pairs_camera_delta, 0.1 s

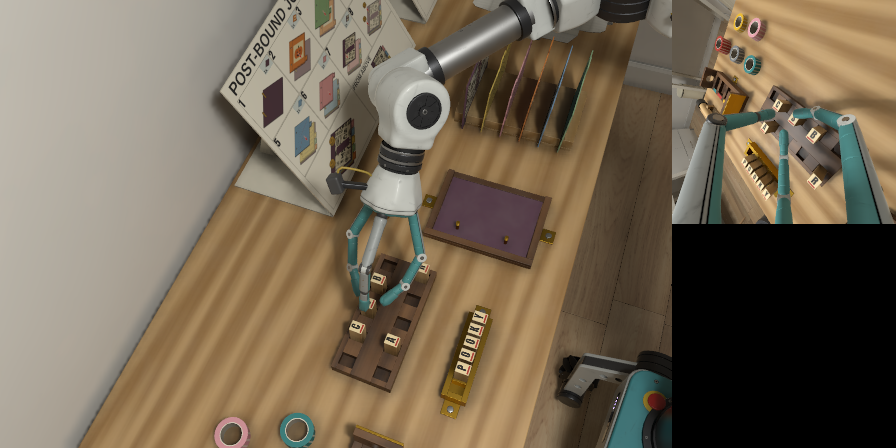R 50 106 968, -17 90 40, 37 -32 87, 32, tips 0 -22 199, 19 11 200, -19 11 199. Camera 966, -8 -51 -86

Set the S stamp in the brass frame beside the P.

position x=-7 y=-5 z=+4 rotation rx=+0.2 ry=-0.1 rz=+0.3 grip=+1 thumb thumb_x=+0 thumb_y=+0 thumb_z=+0 index index_x=+0 index_y=+0 index_z=+0 middle middle_x=+0 middle_y=+0 middle_z=+0
